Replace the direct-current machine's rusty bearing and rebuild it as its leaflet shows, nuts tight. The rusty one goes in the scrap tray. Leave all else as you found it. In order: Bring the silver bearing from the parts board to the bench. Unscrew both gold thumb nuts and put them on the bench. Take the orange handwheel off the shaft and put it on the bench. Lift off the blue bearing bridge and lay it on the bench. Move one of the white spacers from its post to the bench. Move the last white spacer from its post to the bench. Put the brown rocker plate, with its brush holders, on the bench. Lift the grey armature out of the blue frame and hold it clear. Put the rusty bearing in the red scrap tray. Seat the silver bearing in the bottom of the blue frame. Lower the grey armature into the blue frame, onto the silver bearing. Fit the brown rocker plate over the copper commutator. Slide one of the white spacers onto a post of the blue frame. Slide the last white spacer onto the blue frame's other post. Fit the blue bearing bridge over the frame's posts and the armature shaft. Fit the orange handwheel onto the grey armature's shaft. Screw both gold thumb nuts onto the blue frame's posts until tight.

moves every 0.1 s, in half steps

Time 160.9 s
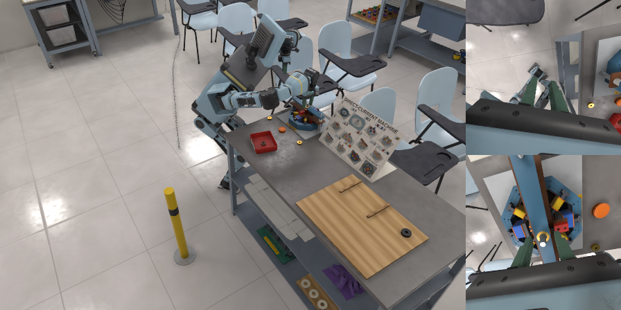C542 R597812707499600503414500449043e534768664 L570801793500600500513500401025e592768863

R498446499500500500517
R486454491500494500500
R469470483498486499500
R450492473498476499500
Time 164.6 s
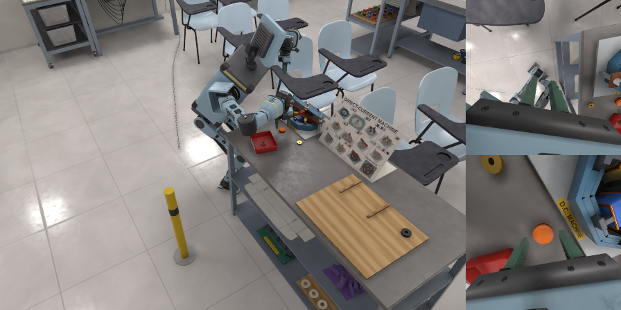C542 R557837686501600500599499516060e502788633 L570801793500600500513500401025e592768864

R500526500
R500530500
R500526500
R500520500
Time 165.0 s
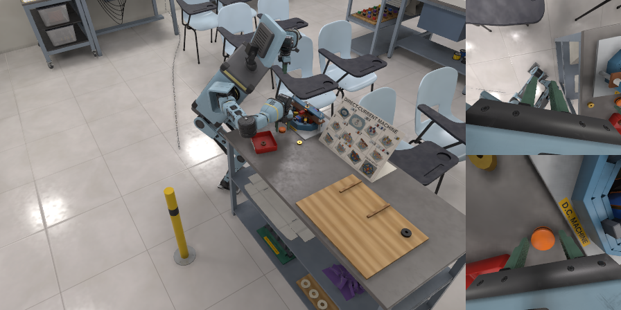C542 R557842686500600500599499516060e502790633 L570801793500600500513500401025e592768864

hold
hold
R500500500500500500473
hold
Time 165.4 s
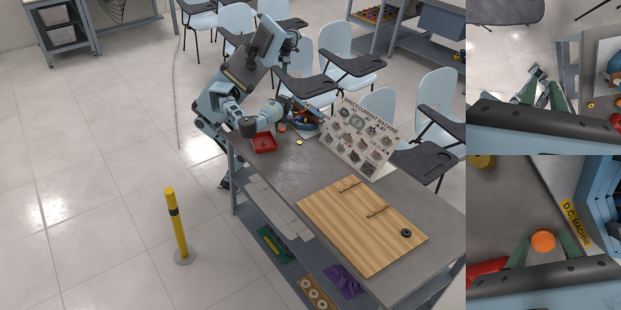C542 R557843686500600500599500516051e502791633 L570801793500600500513500401025e592768864

R500500500
hold
R500498500e503488503
R500488500e500484502
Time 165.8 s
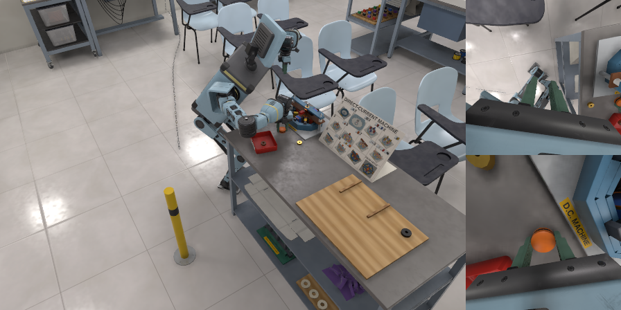C542 R557843686500600500599500516042e502790633 L570801793500600500513500401025e592768864

R502474501500498500500e505486505
R512454507500490500500
R524438513500482500500
R535426518500476500500
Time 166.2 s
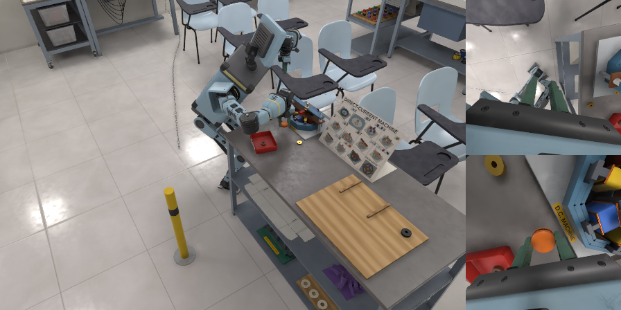C542 R561831688500600500597499526042e505786634 L570801793500600500513500401025e592768864

R544420522498470500500
R552424529498468500500
R559428533500466500500
R564434534500466500500e552462547
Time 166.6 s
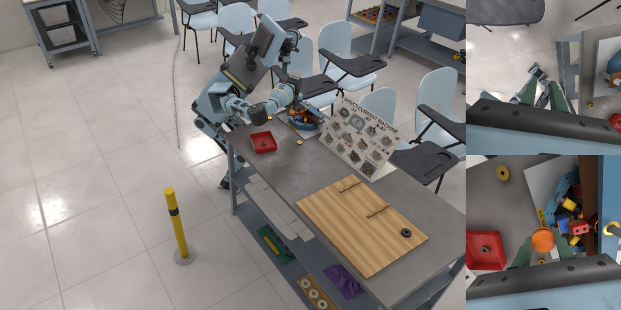C542 R571817694500600500589500546042e517778642 L570801793500600500513500401025e592768863

R566438534500468500500e552456555
R569442537500468500500e550452562
R570448537500468500500e549458566
R568456535500470498500e546472565
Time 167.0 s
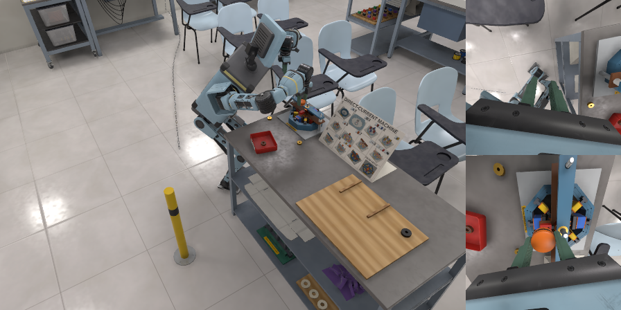C542 R586803702499600500574500567042e528768656 L570801793500600500513500401025e592768863

R561470531500476498500e541482560
R545490524500484498500
R526508514500490498500
R512520505
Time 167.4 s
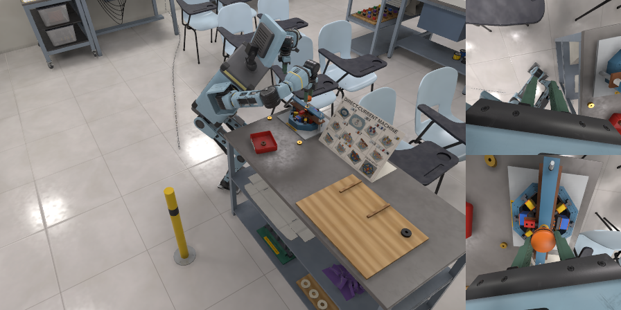C542 R597801707500600500564500577042e535767666 L570801793500600500513500401025e592768863

R504524501
R500516500
hold
hold
R500506500
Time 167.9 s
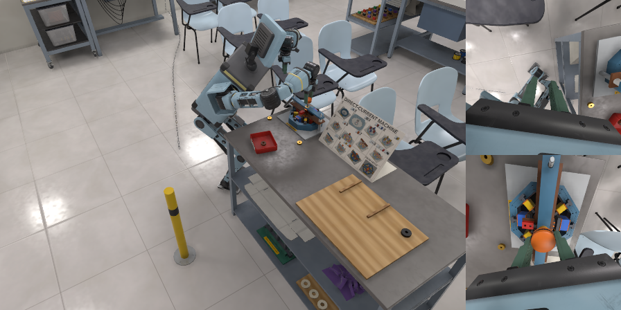C542 R597804707500600500564500577042e535768665 L570801793500600500513500401025e592768864

R500514500
R500522500
R500522500
R500520500
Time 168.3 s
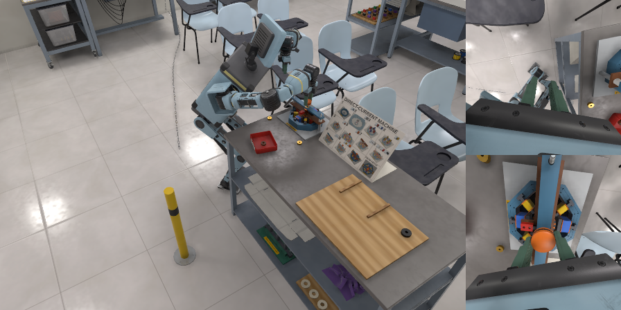C542 R597807707500600500564500577042e536770664 L570801793500600500513500401025e592768864

R498516500
hold
R500502500
hold
hold
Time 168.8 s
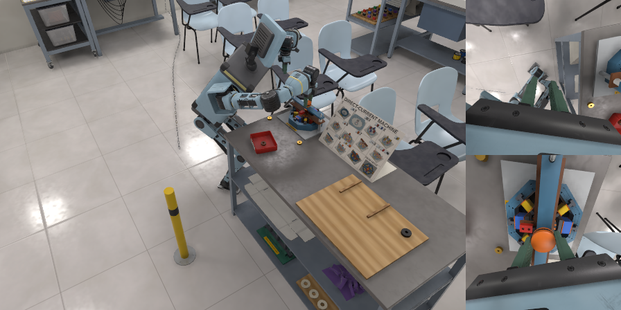C542 R597809707500600500564500577042e536771664 L570801793500600500513500401025e592768864

R498508500
R498512500
R500518500
R500522500
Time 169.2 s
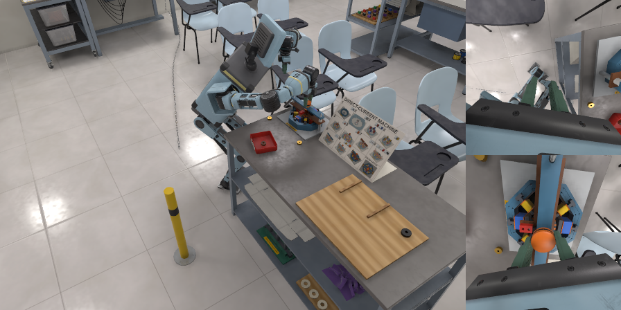C542 R597810707501600500564499577042e535771663 L570801793500600500513500401025e592768864

R500524500
R500522500
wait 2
R500514500
R500506500
R500498500
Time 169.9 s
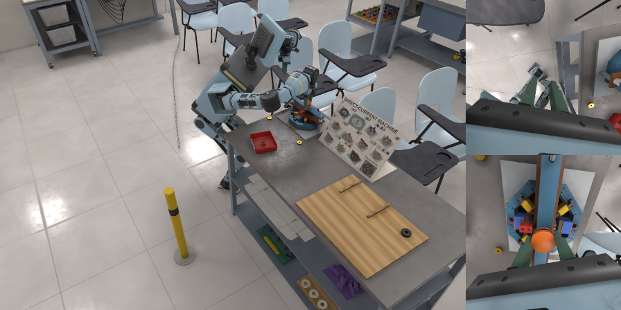C542 R597810707501600500564500577042e536772664 L570801793500600500513500401025e592768864

R500492500
R498490500
hold
hold
R498490500500500502514 L494504491500500500519
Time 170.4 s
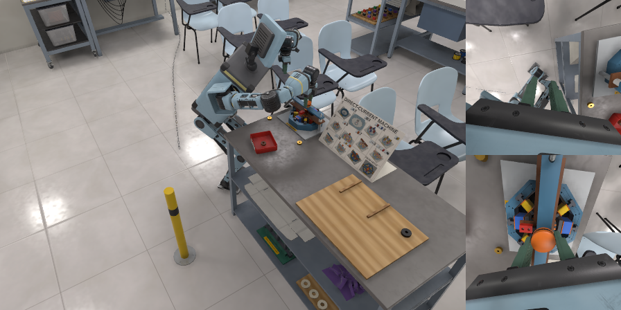C542 R597810707501600500564500577042e536771664 L570801793500600500513500401025e592768864

R498488500 L488510476
R498478500 L481520455
R500478498 L474530436
R497472486 L471534421
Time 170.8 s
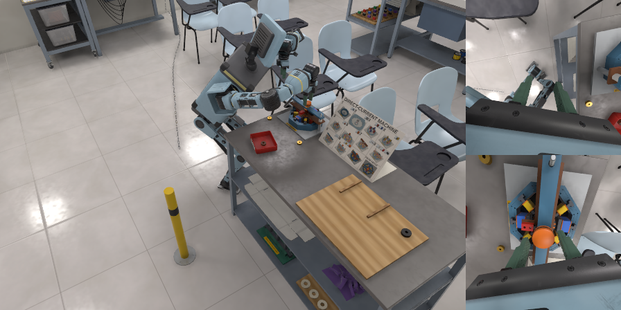C542 R597805707500600500564500577056e535770665 L566805783500600500513500401044e596766853

R492468473500498500488 L467536415e522480402
R483480446500494500500 L464538412e515480398
R476500426500492500500 L464536412498498500500
R473520414500492500500 L464536412
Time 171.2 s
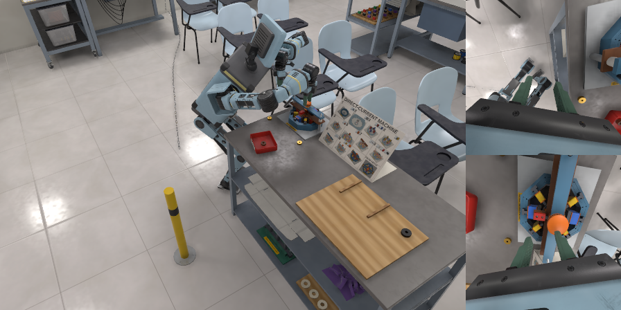C542 R593801696500600500561500579044e530769658 L559813764500600501513501401044e599762830

R473534412500492500500e453520441 L466538411
R474548416500490500500 L466538411
R474558424500490500500 L467536413
R474564426500490500500 L467536413
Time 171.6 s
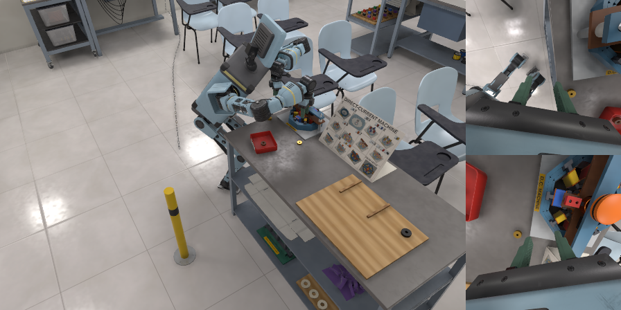C542 R587812678500600500555500583044e520776646 L551822745500600500513500401044e598762806

R476564426500490500500 L466538411
R476564426498492500500 L466538411e468510409
R479564429500492500500 L467536415
R480560435500492500500 L472534426
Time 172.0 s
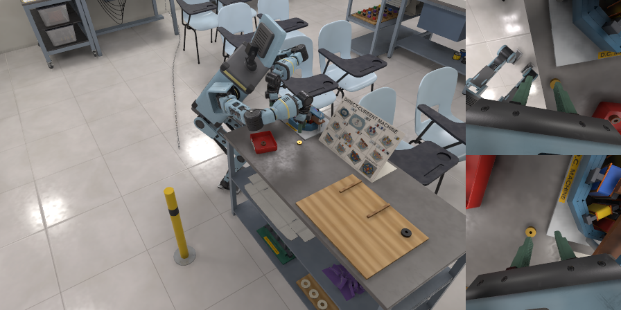C542 R582824663500600500550500586044e510784637 L544829728500600500513500401044e591765786

R483556446500494500500 L478534442
R489542470500496500500 L490530467
R496530491 L497524488
R500516500 L500514500
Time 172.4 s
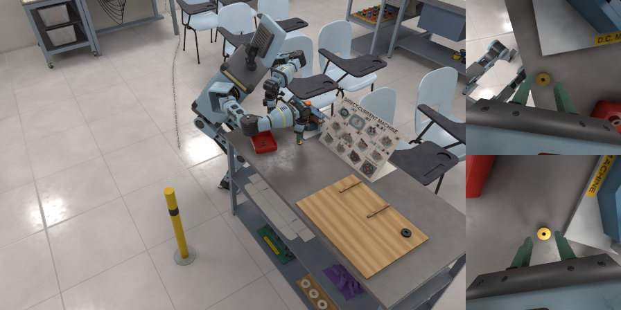C542 R579836654500600501546499589044e505789634 L540837718500600500513500401044e588770778

L500506500
hold
hold
R500512502 L500510500
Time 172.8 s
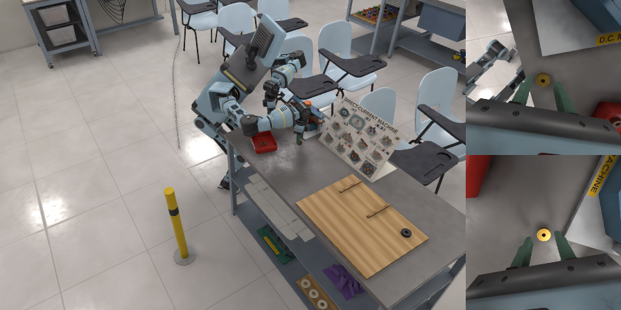C542 R579836654500600500547500589044e505789634 L540838718500600500513500401044e588770777

R500526502 L500522500
R500532500 L500526500
R500528500e498504499 L500524500
R500516500 L498514500
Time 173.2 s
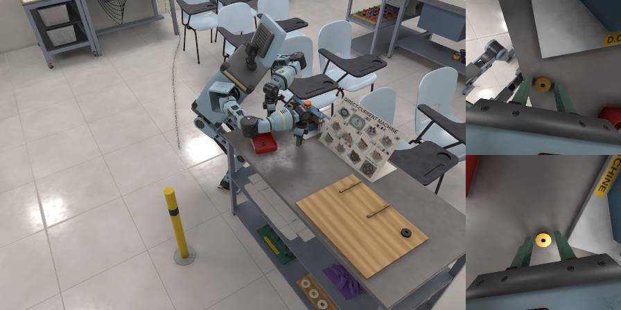C542 R579842654500600500547500588044e505791634 L540842718500600500513500401044e588773777

hold
hold
R500500500500500500472 L502500500500500500473
hold
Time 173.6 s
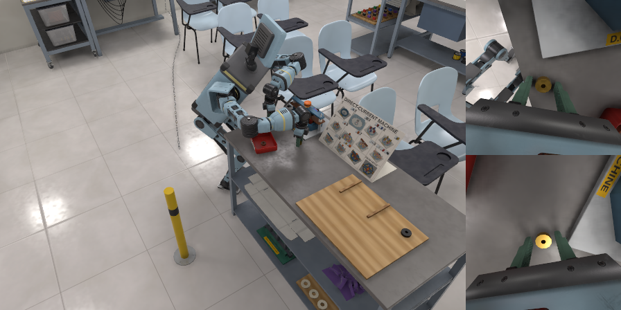C542 R579843654500600500547500588044e505791634 L540843718500600500513500401044e588773776

L500500500
hold
R500498500 L500498500
R502486501 L500488500
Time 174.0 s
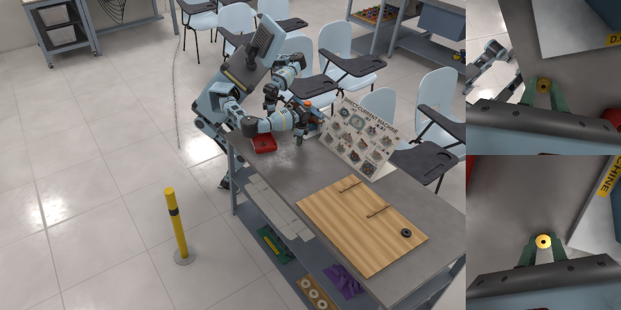C542 R579843654500600500547500588027e505791634 L540843718500600500513500401027e588773776

R505470505 L504474501500498500500
R520450516500494500500 L521458509500488500500e506472523
R538434528500488500500 L539444517500478500500
R551426541498484500500 L555438524500472502500
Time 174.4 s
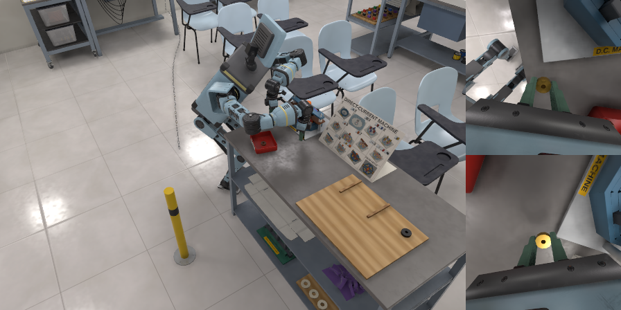C542 R584833657500600501543499590027e510787637 L545834720500600500522499402027e590768782

R556426546498482500500 L564440526500468502500
R559424548500480500500 L566438527500466500500
R559424548500480500500 L564440526502466500500
R559424548500482500500 L564440526502466500500
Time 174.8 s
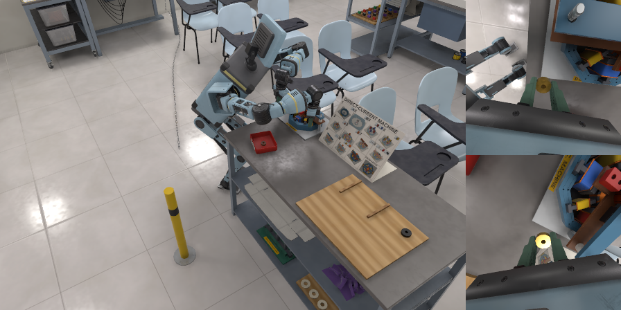C542 R597816668500600500529500596027e525779649 L559821725500600500546500411027e594762795

R561428547500482500500 L564438528500464500500e502468553
R558438546500482498500 L564438528500466498500
R554450545498484499500 L562440526500466498500
R540476531498490499500 L555448522500470500500
